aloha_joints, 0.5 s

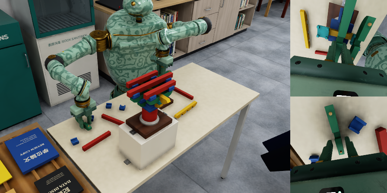R joints 94 65 -75 87 -133 115 141, 555 -437 825, -1 0 -100, -37 93 0, 34. L joints 132 9 -97 90 -99 106 -25, 490 -15 970, 0 1 -100, -94 -33 0, 15. Torso joints 172. Base. Camera 1509 -569 1642, -74 34 -57, 40 92 3
[2.309, 0.159, -1.693, 1.578, -1.726, 1.853, -0.435, 0.14, 1.642, 1.139, -1.308, 1.522, -2.328, 2.004, 2.463, 0.31, 0.172, 0.000, 0.000, 0.000]

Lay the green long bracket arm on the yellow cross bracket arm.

[2.300, 0.160, -1.696, 1.584, -1.730, 1.844, -0.435, 0.00, 1.626, 1.142, -1.302, 1.531, -2.326, 1.985, 2.479, 0.31, 0.172, 0.000, 0.000, 0.000]
